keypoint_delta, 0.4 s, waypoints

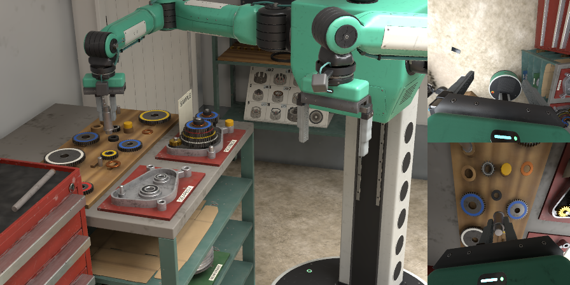R -323 730 1872, -1 100 1, 100 1 -3, 23. L 202 530 1197, 0 100 0, -81 0 58, 110. Base. Camera 836, -1 40 92, 100 3 0

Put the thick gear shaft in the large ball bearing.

R562499368523500497477499498 L501500500499499500499500500 B500500500
